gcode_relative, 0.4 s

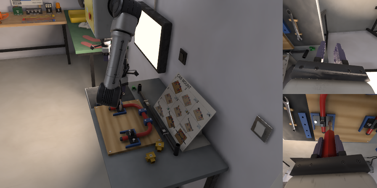R 53 -95 204, 0 0 -100, 22 -97 0, 29. L 62 321 207, 0 -1 -100, 26 96 -1, 28. Base. Camera -266 -1189 993, 31 75 -58, 94 -35 6

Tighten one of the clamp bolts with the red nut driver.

T1 G91 G1 X-0.1 Y-0.6 Z0.7 A-0.2 B-0.4 C48.3 S0.0
